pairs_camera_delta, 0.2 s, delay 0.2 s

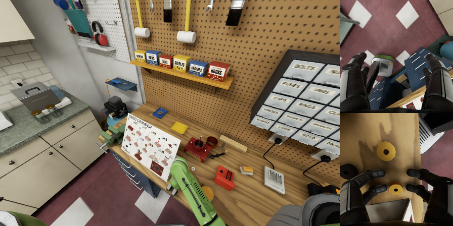R 46 448 709, 0 75 66, -70 48 -54, 41, tips 18 -28 130, 18 28 130, -18 28 130, -18 -28 130. L -672 388 393, 0 75 66, -19 -65 73, 126, tips 18 74 147, 18 -74 147, -18 -74 147, -18 74 147. Base. Head -2 42. Camera 803, 0 -75 -66

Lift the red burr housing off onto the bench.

R: position x=+0 y=-35 z=-31 rotation rx=+0.0 ry=+0.1 rz=+0.0 grip=+1 thumb thumb_x=+0 thumb_y=+0 thumb_z=+0 index index_x=+0 index_y=+0 index_z=+0 middle middle_x=+0 middle_y=+0 middle_z=+1 ring ring_x=+0 ring_y=+0 ring_z=+0 | L: position x=+0 y=+0 z=+0 | base forward=+0 left=+0 turn_left=+0.0
